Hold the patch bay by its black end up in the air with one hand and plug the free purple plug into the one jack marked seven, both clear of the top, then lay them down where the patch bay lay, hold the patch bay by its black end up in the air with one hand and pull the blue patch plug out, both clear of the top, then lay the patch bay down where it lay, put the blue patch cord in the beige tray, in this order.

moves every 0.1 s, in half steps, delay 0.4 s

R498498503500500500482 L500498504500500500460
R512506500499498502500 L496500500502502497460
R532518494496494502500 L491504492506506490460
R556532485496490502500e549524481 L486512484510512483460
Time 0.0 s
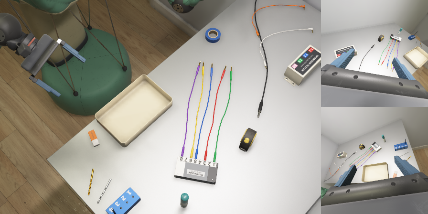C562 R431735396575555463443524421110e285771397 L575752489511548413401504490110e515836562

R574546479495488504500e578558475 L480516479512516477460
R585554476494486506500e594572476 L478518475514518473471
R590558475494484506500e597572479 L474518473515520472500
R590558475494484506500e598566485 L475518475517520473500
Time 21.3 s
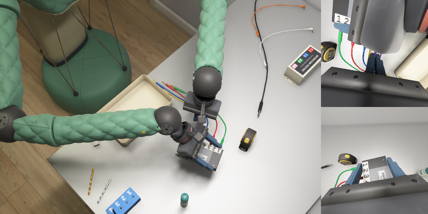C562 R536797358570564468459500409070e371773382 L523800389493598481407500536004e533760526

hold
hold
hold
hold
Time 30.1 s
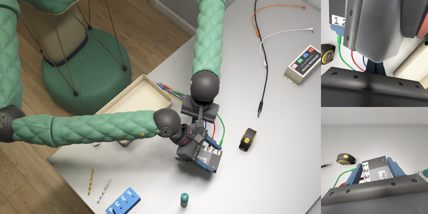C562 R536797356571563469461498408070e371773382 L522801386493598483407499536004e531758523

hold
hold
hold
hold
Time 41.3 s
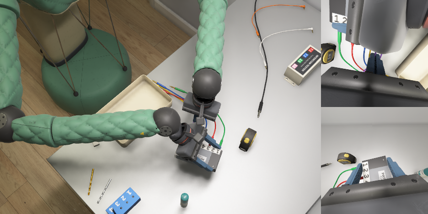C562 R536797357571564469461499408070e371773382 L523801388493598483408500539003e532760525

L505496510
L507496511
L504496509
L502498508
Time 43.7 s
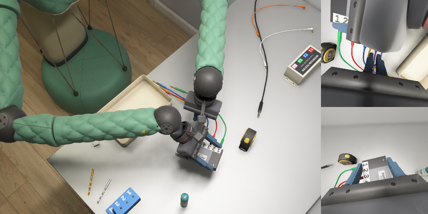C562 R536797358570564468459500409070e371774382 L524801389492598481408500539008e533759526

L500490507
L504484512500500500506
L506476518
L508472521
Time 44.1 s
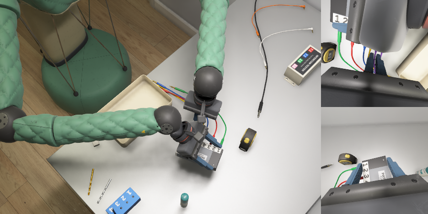C562 R536797358570564468459500409070e371774382 L524801389492598481408500539007e533759526

L510464530
L514458534
L512458533
L510468525e505486508
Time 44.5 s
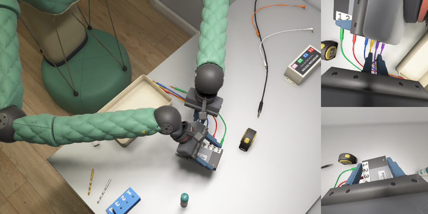C562 R536797358570564469459500409070e371774382 L525798391492598481408500539013e535759528

L505482515e498492499
Le492502490
L498498503500500500500
hold
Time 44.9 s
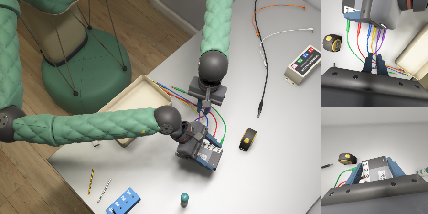C562 R536797358570564469459500409070e371774382 L527791397492598481408500539013e538756533

hold
hold
hold
hold
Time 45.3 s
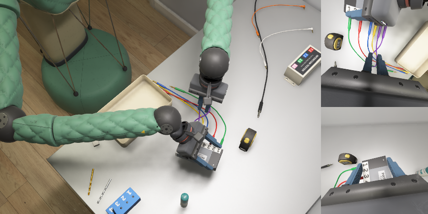C562 R536797358570564469459500409070e371773382 L528789398492598481408500539013e539754534

hold
hold
hold
hold
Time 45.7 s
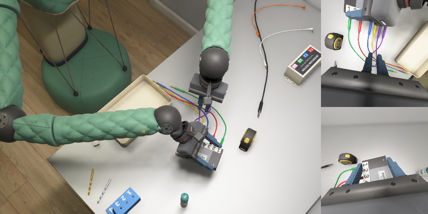C562 R536797359570564469459500409070e371773382 L528789398492598481408500539013e540754534

hold
hold
hold
hold
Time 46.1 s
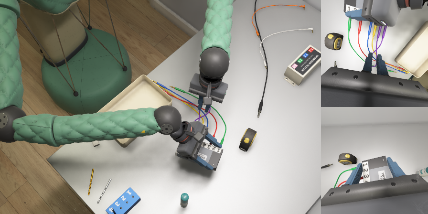C562 R536797358570564469459500409070e371773382 L528789398492598481408500539013e540754534

hold
hold
hold
hold
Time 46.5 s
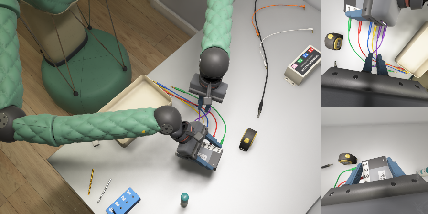C562 R536797358570564469459500409070e371773382 L528789398492598481408500539013e540754534

hold
hold
hold
hold
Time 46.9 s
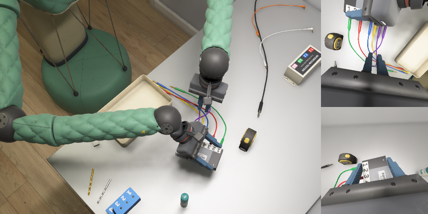C562 R536797358570564469459500409070e371773382 L528789398492598481408500539013e540754534

hold
hold
hold
hold
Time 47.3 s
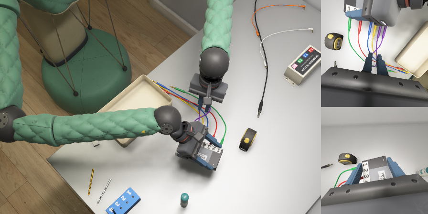C562 R536797358570564469459500409070e371773382 L528789398492598481408500539013e540754534

hold
hold
hold
hold
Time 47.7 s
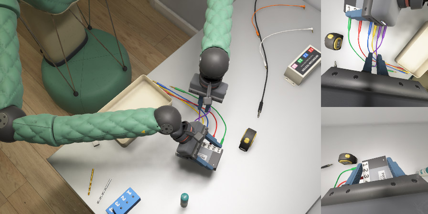C562 R536797358570564469459500409070e371773382 L528789398492598481408500539013e540754534

hold
hold
hold
hold
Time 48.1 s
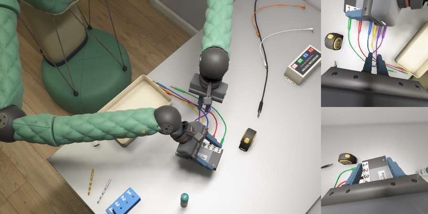C562 R536797358570564469459500409070e371773382 L528789398492598481408500539013e540754534

hold
hold
hold
hold
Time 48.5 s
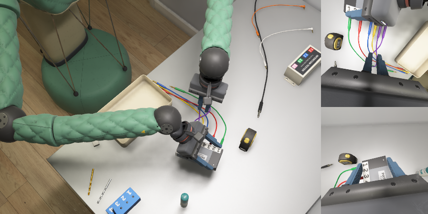C562 R536797358570564469459500409070e371773382 L528789398492598481408500539013e540754534

hold
hold
hold
hold
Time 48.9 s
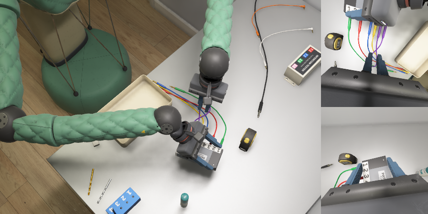C562 R536797358570564469459500409070e371773382 L528789398492598481408500539013e540754534

hold
hold
hold
hold
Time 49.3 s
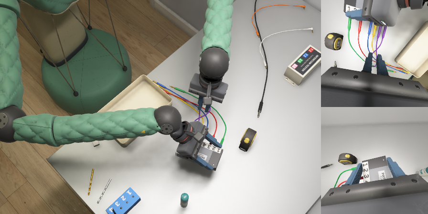C562 R536797358570564469459500409070e371773382 L528789398492598481408500539013e540754534

hold
hold
hold
hold
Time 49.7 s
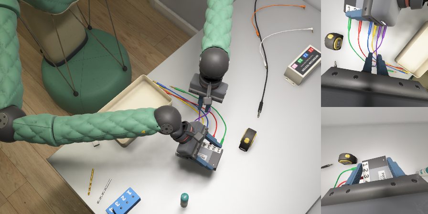C562 R536797358570564469459500409070e371773382 L528789398492598481408500539013e540754534

hold
hold
hold
hold
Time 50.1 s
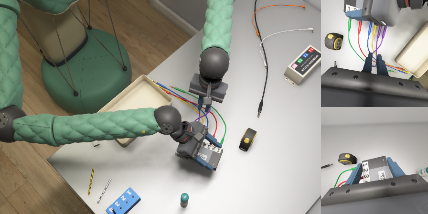C562 R536797358570564469459500409070e371773382 L528789398492598481408500539013e540754534

hold
hold
hold
L494508491498500499496
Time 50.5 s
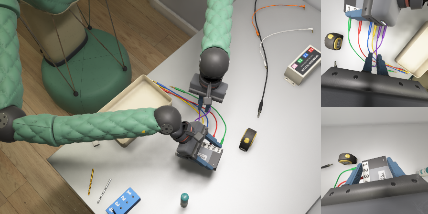C562 R536797358570564469459500409070e371773382 L528789398492598481408500539013e540754534

L488520481498498499500
L485528475
L485526475
L488522481
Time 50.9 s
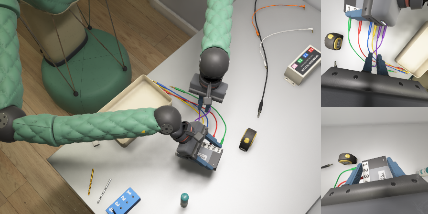C562 R536797358570564469459500409070e371773382 L528789398492598481408500539013e540754534

L491516488498500499500
L495512492
L496510495
L497510498
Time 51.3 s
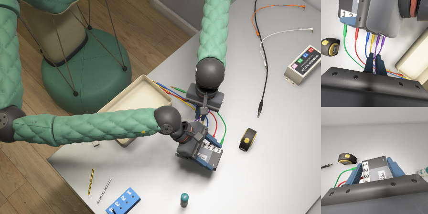C562 R536797358570564469459500409070e371773382 L525796392493598481408501538009e536757530

L498510499
hold
L499498502
R500494504 L499496502500500500491
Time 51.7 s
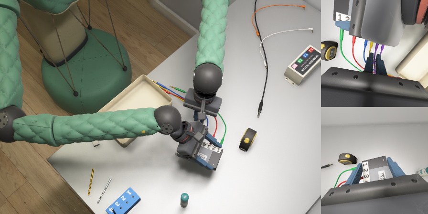C562 R536797358570564468459500409070e371773382 L524799390493598480408501538009e535759528

hold
hold
hold
hold
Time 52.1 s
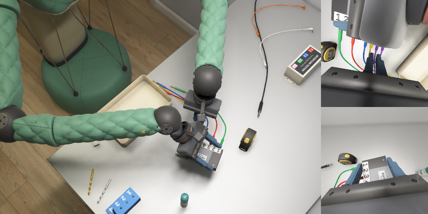C562 R536797358570564468459500409070e371773382 L524801390493598480408501538009e534760527

hold
hold
hold
hold
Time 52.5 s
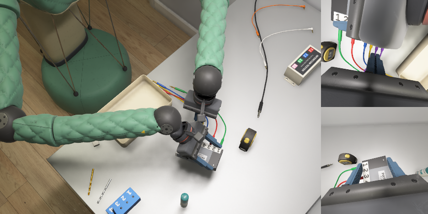C562 R536797358570564468459500409070e371773382 L524801390493598481408501538003e534760527

hold
hold
hold
hold
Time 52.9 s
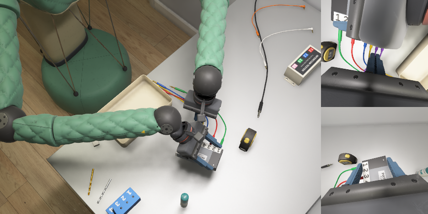C562 R536797358570564469459500409070e371773382 L524801390493598481408501538003e534760527

hold
hold
L497496498
L492498493
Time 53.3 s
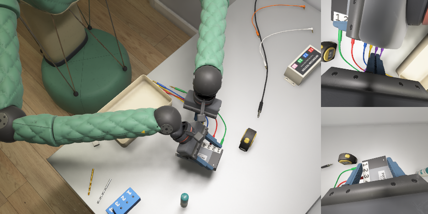C562 R536797358570564469459500409070e371773382 L524801390493598481408501538003e534760527

L490498489
L488496488498500499500
L488496488
L490496489
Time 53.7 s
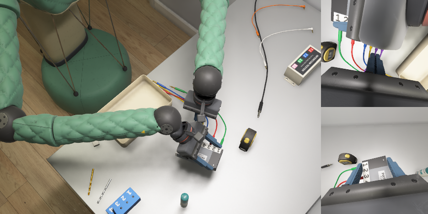C562 R536797358570564469459500409070e371773382 L524801389493598481408501538003e534760527

L491496492
L491494492
L492496493
L494498494
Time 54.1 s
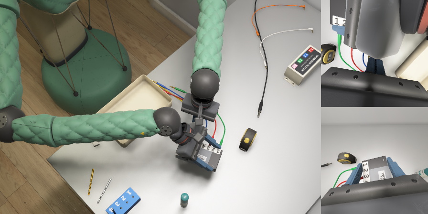C562 R536797357571564469461499408070e371773382 L522801387494598482408501538003e532759524

L499496502e492504490
L504494509e498502496
L506494513
L508494514
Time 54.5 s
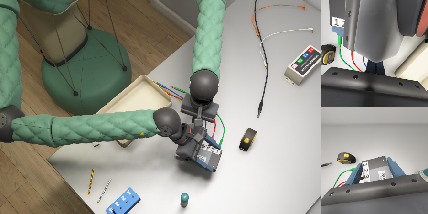C562 R536797357571564469461499408070e371773382 L522801387494598482408501538003e531759523

L505496510
L503498507
L500498504
hold
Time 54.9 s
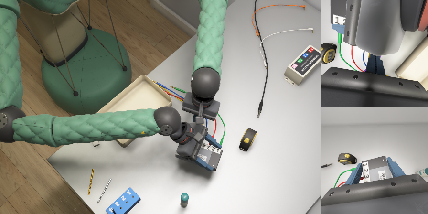C562 R536797358570564469460500408070e371773382 L523801389494598481408502538003e533759525

hold
hold
hold
hold
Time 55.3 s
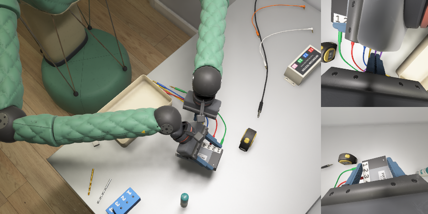C562 R536797358570564468459500409070e371774382 L524801389493598480408501538003e534759527

hold
hold
hold
hold
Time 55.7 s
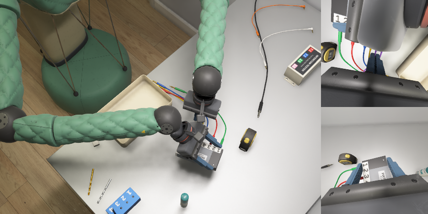C562 R536797358570564468459500409070e371774382 L524801389493598480408501538003e534759527

hold
hold
L499496502
L498496499500500500510
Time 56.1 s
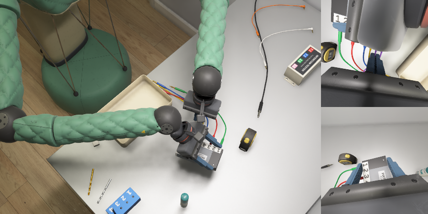C562 R536797358570564468459500409070e371774382 L524801389493598480408501538003e534759527

L497496501500500500506
L499496502
hold
L500494504
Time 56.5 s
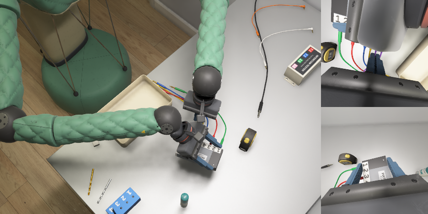C562 R536797358570564468459500409070e371774382 L524801389493598480408501538003e534759527

L500490507
L504484512500500500505
L506478518
L507474523
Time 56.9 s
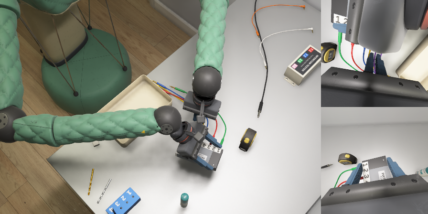C562 R536797358570564469459500409070e371774382 L524801389493598481408501538008e534759526

L510464530
L514456534
L512460531
L510470525
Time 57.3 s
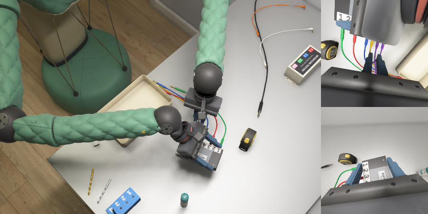C562 R536797358570564469459500409070e371774382 L524798391493598481408501538013e535758528

L503482514
hold
hold
hold
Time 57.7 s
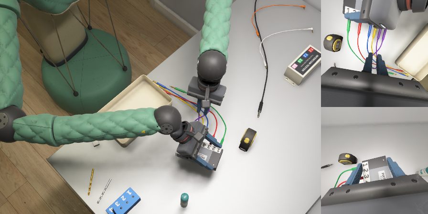C562 R536797358570564468459500409070e371774382 L527791397493598480408501538013e539756533

L500496504
hold
L500496504
L499496506
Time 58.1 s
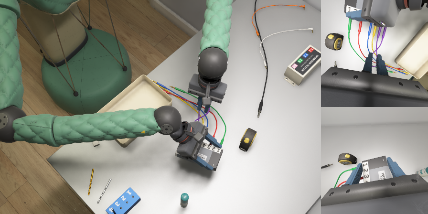C562 R536797358570564469459500409070e371774382 L527789398493598481408501538013e539755534

hold
hold
hold
hold
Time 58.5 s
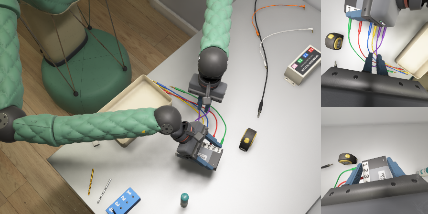C562 R536797358570564469459500409070e371774382 L527789398493598481408501538013e539755534

hold
hold
hold
hold
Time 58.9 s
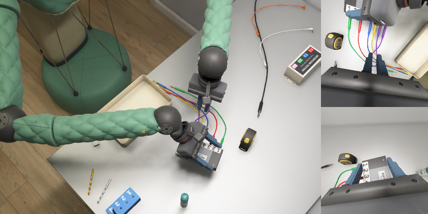C562 R536797358570564469459500409070e371774382 L527789399493598481408501538013e540755535

hold
hold
hold
hold
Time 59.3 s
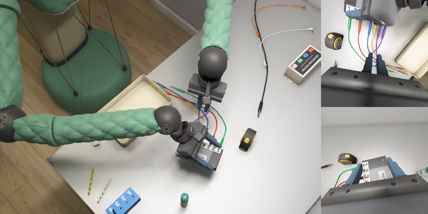C562 R536797358570564469459500409070e371774382 L527789399493598481408501538013e540755535

R499510497500492500500 L502494497496498507500e491506488
R497524489500484500500 L504494493493496515500
R496538484501476503500 L509494489492494521500
R497538482502474501500 L508494486492496525500
